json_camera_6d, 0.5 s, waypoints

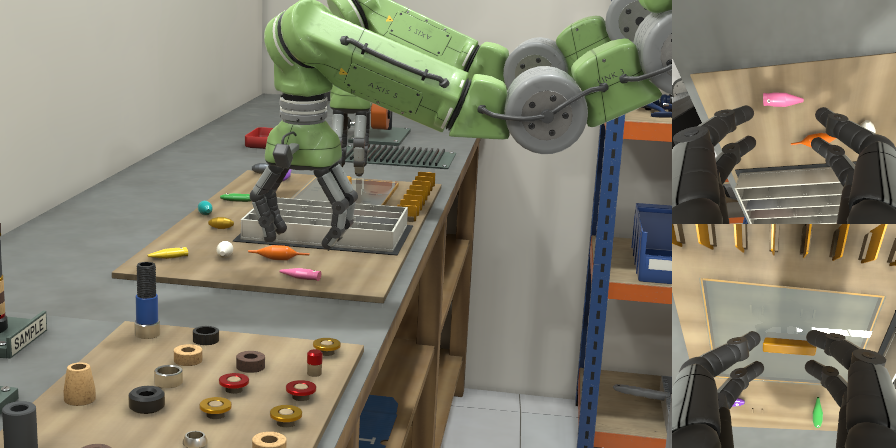R 23 -102 1867, -3 97 26, -10 26 -96, 47, tips 18 -31 146, 18 31 147, -18 31 147, -18 -31 147. L -42 9 1456, -1 95 32, -95 -11 30, 63, tips 18 40 147, 18 -39 147, -18 -39 147, -18 39 147. Base. Camera 1262, 3 -96 -26
{"right": {"position": [0.023, -0.102, 1.867], "rotation": [0.995, 0.051, -0.089, -0.099, 0.256, -0.962], "gripper": 0.047, "thumb": [0.018, -0.031, 0.146], "index": [0.018, 0.031, 0.147], "middle": [-0.018, 0.031, 0.147], "ring": [-0.018, -0.031, 0.147]}, "left": {"position": [-0.042, 0.009, 1.456], "rotation": [-0.321, 0.304, -0.897, -0.947, -0.110, 0.302], "gripper": 0.063, "thumb": [0.018, 0.040, 0.147], "index": [0.018, -0.039, 0.147], "middle": [-0.018, -0.039, 0.147], "ring": [-0.018, 0.039, 0.147]}, "base": [0.000, 0.000, 0.000]}

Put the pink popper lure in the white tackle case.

{"right": {"position": [0.023, -0.102, 1.867], "rotation": [0.995, 0.051, -0.089, -0.099, 0.256, -0.962], "gripper": 0.047, "thumb": [0.018, -0.031, 0.147], "index": [0.018, 0.031, 0.147], "middle": [-0.018, 0.031, 0.147], "ring": [-0.018, -0.031, 0.147]}, "left": {"position": [-0.041, 0.052, 1.469], "rotation": [-0.315, 0.298, -0.901, -0.949, -0.110, 0.295], "gripper": 0.063, "thumb": [0.018, 0.040, 0.147], "index": [0.018, -0.040, 0.147], "middle": [-0.018, -0.040, 0.147], "ring": [-0.018, 0.040, 0.147]}, "base": [0.000, 0.000, 0.000]}
